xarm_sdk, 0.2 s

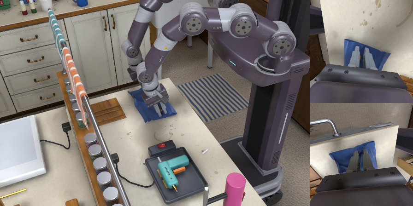R 446 -169 827, -25 -1 -97, -97 -1 25, 15. L 446 21 826, -26 0 -97, 97 2 -26, 15. Base. Camera 823 1033 1780, -25 -72 -64, -93 36 -4
right.set_servo_cartesian([446.4, -169.0, 827.1, 165.6, -0.3, -89.1])
right.set_gripper_position(134)
left.set_servo_cartesian([446.2, 21.3, 825.6, -165.1, -0.6, 91.1])
left.set_gripper_position(138)
base.move(0.0, 0.0, 0.0)

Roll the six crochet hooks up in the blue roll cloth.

right.set_servo_cartesian([448.3, -169.0, 831.6, 167.0, -0.3, -89.1])
left.set_servo_cartesian([447.5, 21.1, 830.2, -166.5, -0.6, 91.1])
base.move(0.0, 0.1, 0.0)
